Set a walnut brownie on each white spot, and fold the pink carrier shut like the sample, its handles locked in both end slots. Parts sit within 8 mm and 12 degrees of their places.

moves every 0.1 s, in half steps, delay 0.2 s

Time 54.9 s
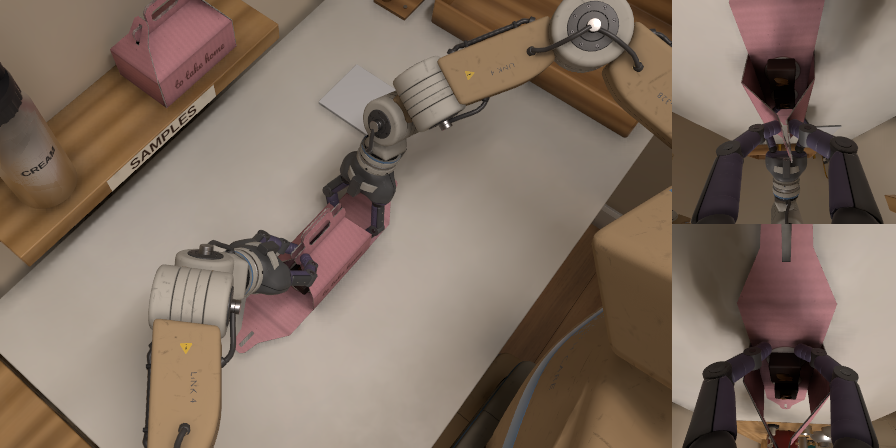C564 R505744370475594476574502432026t500477646i500520646e575654391 L487723348543577548425500566004t500511643i500490643e466664259

Ri500515503 Li500510496
Lt500492497i500511496
Ri500515503 Lt500491497
Ri500515503 Lt500492497i500511496
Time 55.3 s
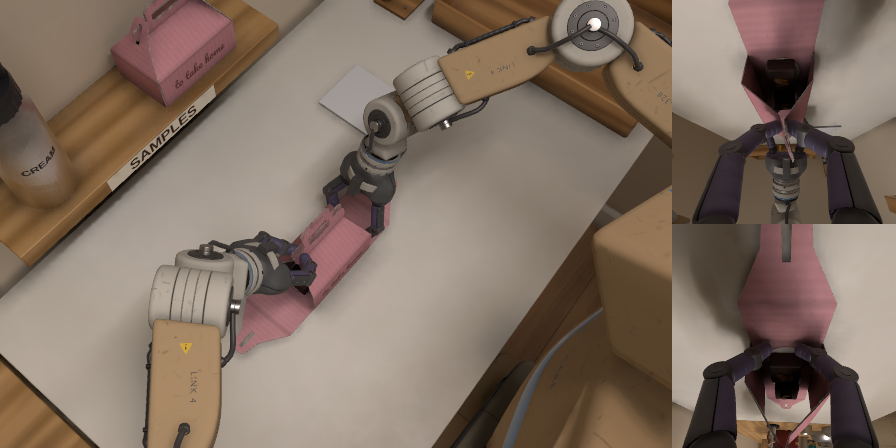C564 R505744370475594476573502432026t500478646i500520646e575654391 L487723348543577548425500566001t500509644i500491644e466664259

Lt500492497i500511496
Li500512496
Li500512495
Lt500491496
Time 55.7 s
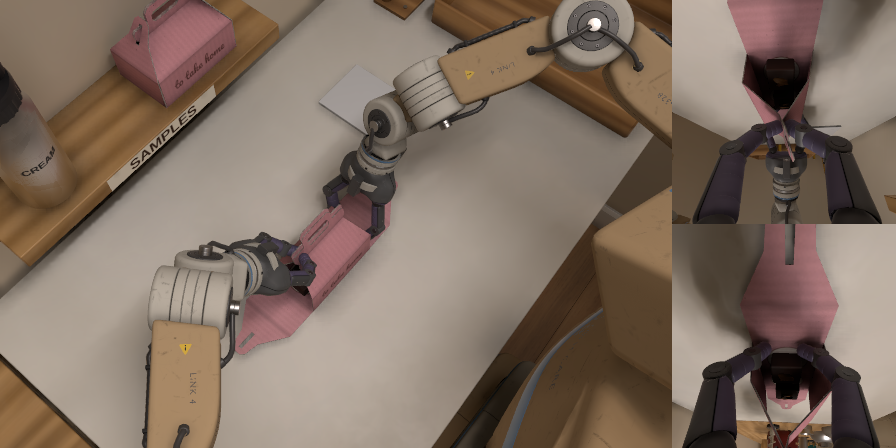C564 R505744370475594476573502432029t500477646i500523646e575654391 L487723348543577548425500566000t500508644i500492644e466664259

Ri500512503 Lt500492497i500511496
R503504497 Lt500496498i500505498
R504500499 L506500500500498500500t500501500i500499500
R504496502i500511503 L504502499
R505492503t500498500 L505504496
R513482513t500499500 L505504496i500501500
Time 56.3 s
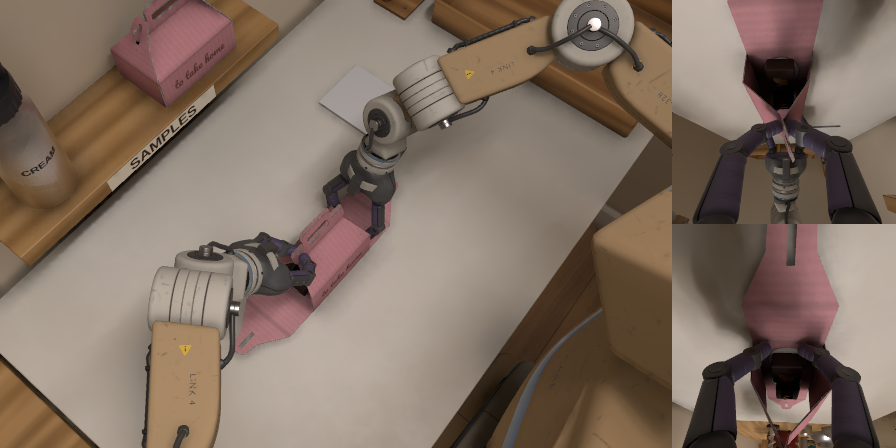C564 R505744370475594476574502432031t500477646i500525647e575654391 L487723348542577549424500565001t500509644i500492644e466664258

R524466522i500504500 L503506495
R529460528506496500500t500502500i500493498 L503508495t500498500i500502500
R527464529511488501500i500490498 L503508497
R527474529521472503500i500490498 L502510499t500498499
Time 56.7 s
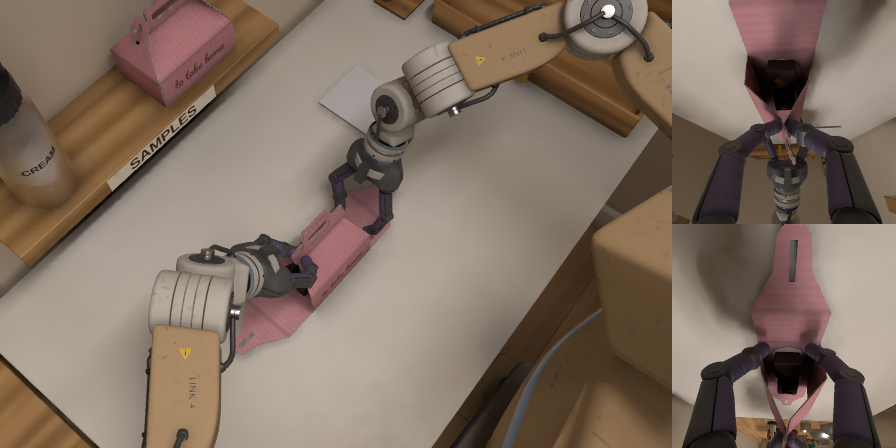C564 R508739374475594477574503433041t500475646i500533649e578651393 L487724347542576549424500565002t500510644i500491645e466664258

R526482528535456504500 L502512499i500503499
R526486525542448507500i500497499e504470486 Li500504499
R526488525545446507500e510480497
R527488527545446507500e513482500
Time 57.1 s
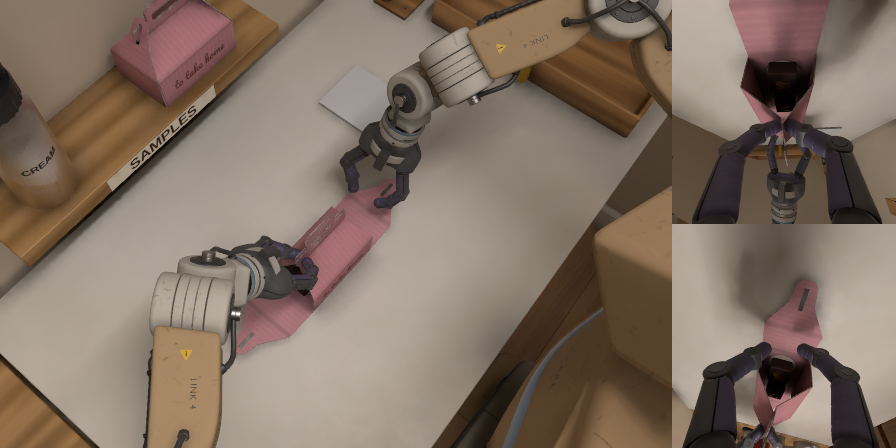C564 R514734381476597490588517455029t500477646i500523647e582643393 L487725347542576549424500565002t500509644i500490645e466665257

R527488529545444507500e517484504 Lt500498500i500505499
R527494527542446507500e515488506
R526502525542448507500e516498513 Li500506499
R522518520539452506500e512522524 Li500506498
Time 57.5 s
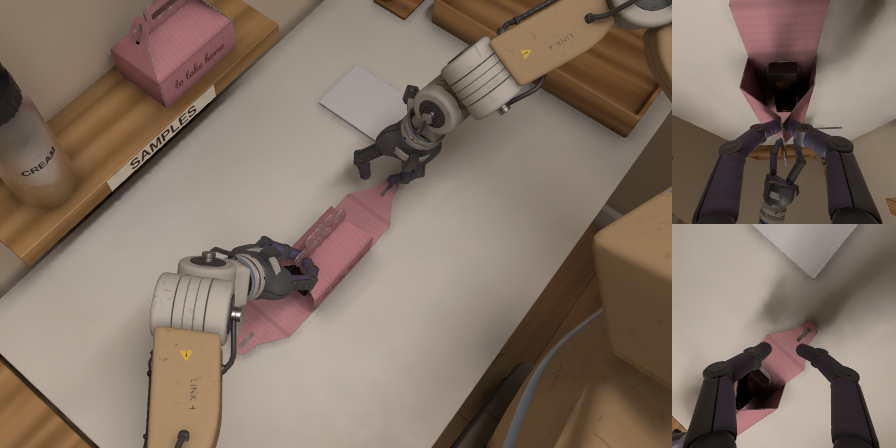C564 R519732387470595511595530502028t500477646i500522647e586638393 L487725347542576549424500565002t500509644i500490645e466665258

R521536516534460506500e506540529 Lt500498499
R515532511521476503500e500532518 Li500507497
R507512505510490502500
R502500499
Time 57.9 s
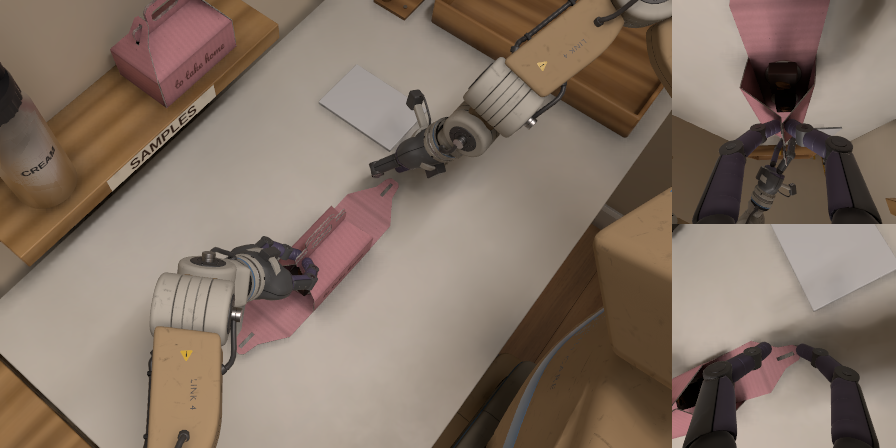C564 R523737392460589524587528541028t500477646i500522647e589642397 L487725347542576549424500565002t500509644i500490645e466665257

Lt500497499i500508497
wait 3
R503498500 Li500509496
hold
hold
L502498499500500500500t500496499
